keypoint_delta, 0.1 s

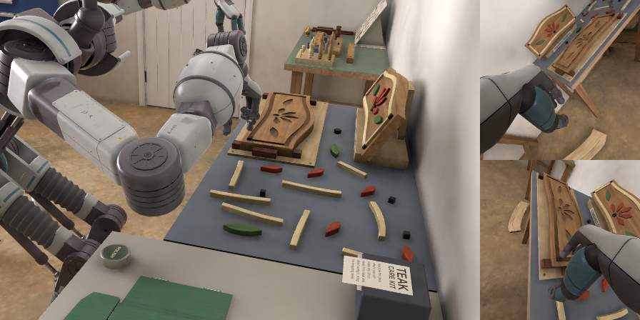R 28 521 1283, -9 99 -10, 68 14 72, 49, tips 22 11 153, 21 105 155, 8 54 93. L -23 433 1973, 0 100 0, -79 0 61, 26, tips 22 -35 153, 30 -81 154, 6 -81 154. Camera 609, 3 44 90, 100 -6 0

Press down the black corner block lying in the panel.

R501501500504501503498499496t500500500i500499499m500500500 L500500500504501497497501503t500500500i500501499m500500500
